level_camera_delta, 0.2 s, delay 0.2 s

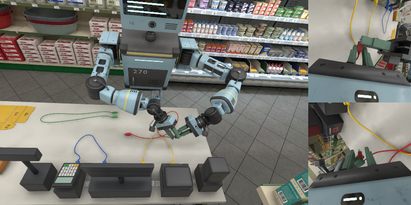R 181 725 517, 62 71 -34, -63 71 33, 31. L 202 726 537, -77 62 -15, -63 -71 32, 17. Base. Camera 1665, 6 68 73, 100 -9 0

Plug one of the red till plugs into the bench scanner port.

R482486506500500500495 L500500500500500500483
